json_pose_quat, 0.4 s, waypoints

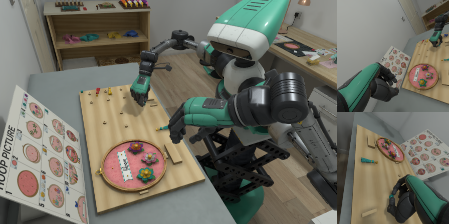R 470 -133 872, 0 1 -100, 52 85 1, 0, tips 18 35 106, 19 56 108, 7 44 65, -10 41 57, -21 40 52. L 439 382 1157, 20 -16 -97, -77 59 -26, 12, tips 15 -33 125, 21 -60 125, 4 -60 126, -12 -61 122, -28 -63 109. Base. Camera 583 724 1504, -21 -76 -61, -97 22 6
{"right": {"position": [0.470, -0.133, 0.872], "rotation": [0.001, 0.272, 0.962, 0.004], "gripper": 0.000, "thumb": [0.018, 0.035, 0.106], "index": [0.019, 0.056, 0.108], "middle": [0.007, 0.044, 0.065], "ring": [-0.010, 0.041, 0.057], "little": [-0.021, 0.040, 0.052]}, "left": {"position": [0.439, 0.382, 1.157], "rotation": [0.054, -0.438, 0.889, -0.118], "gripper": 0.012, "thumb": [0.015, -0.033, 0.125], "index": [0.021, -0.060, 0.125], "middle": [0.004, -0.060, 0.126], "ring": [-0.012, -0.061, 0.122], "little": [-0.028, -0.063, 0.109]}, "base": [0.000, 0.000, 0.000]}

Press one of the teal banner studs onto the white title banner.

{"right": {"position": [0.498, -0.039, 0.882], "rotation": [0.003, 0.334, 0.943, 0.003], "thumb": [0.018, 0.041, 0.103], "index": [0.020, 0.050, 0.105], "middle": [0.007, 0.045, 0.063], "little": [-0.021, 0.041, 0.051]}, "left": {"position": [0.440, 0.383, 1.156], "rotation": [0.054, -0.439, 0.889, -0.118], "index": [0.021, -0.060, 0.126], "little": [-0.027, -0.063, 0.109]}, "base": [0.000, 0.001, 0.000]}
